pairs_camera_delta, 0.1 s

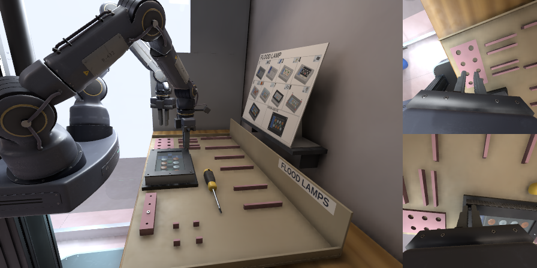R -63 45 839, -1 96 29, 35 28 -89, 7. L -181 -53 978, -2 95 30, 96 10 -25, 17. Base. Camera 365, 2 -95 -30

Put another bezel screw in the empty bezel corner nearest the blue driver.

R: position x=+0 y=+0 z=+0 rotation rx=+0.0 ry=+0.0 rz=+0.0 grip=+15 | L: position x=+0 y=+0 z=+0
